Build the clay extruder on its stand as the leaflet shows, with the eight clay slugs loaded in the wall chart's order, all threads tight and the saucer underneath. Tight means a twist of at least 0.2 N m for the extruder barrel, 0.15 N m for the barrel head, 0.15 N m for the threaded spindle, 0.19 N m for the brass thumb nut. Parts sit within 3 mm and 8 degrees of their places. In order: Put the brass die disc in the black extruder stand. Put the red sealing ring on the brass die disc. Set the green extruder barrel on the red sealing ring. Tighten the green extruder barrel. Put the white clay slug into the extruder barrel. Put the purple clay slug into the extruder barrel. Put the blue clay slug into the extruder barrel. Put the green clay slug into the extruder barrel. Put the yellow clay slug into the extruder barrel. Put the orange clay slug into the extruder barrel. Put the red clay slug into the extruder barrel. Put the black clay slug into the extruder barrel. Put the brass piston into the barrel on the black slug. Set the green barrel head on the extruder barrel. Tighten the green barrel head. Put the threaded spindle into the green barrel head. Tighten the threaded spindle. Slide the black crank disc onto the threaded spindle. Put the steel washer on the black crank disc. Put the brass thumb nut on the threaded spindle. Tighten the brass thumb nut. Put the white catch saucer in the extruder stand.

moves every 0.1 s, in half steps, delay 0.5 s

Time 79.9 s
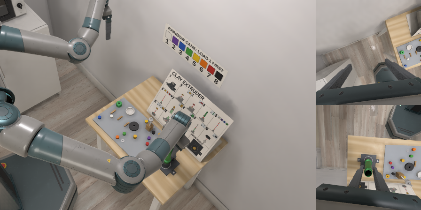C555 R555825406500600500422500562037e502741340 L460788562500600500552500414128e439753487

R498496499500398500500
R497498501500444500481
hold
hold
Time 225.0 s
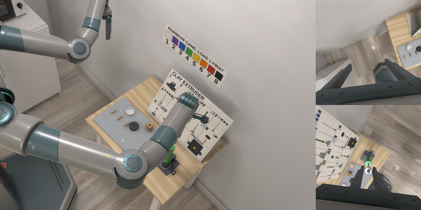C555 R555793406500600500478500403032e504722337 L460788562500600500552500414128e439753486

hold
hold
R496496500500516500493
R496496500500558500504
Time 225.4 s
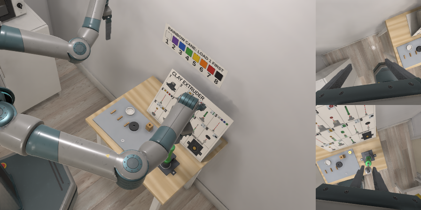C555 R555793406500600500536500407024e504723337 L460788562500600500552500414128e439753486

R496496500500600500500e502498505
R497496501500630500500
R497496501500642500500
R497496501500646500500
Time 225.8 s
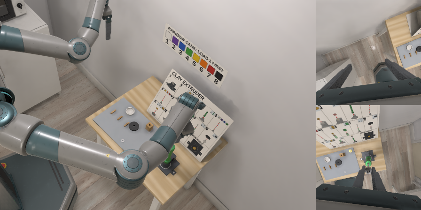C555 R555793406500600500536500407024e504723337 L460788562500600500552500414128e439753486

R497496501500646500500
R497496501498648499500
R497496501498648499500
R497496501498648499500
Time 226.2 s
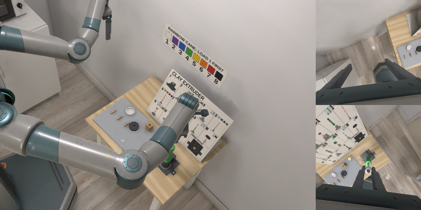C555 R555793406500600500477500403024e504722337 L460788562500600500552500414128e439753487

R497496501500648500500e500500504
R497496501501648498500
R497496501501648498500
R497496501501648498500
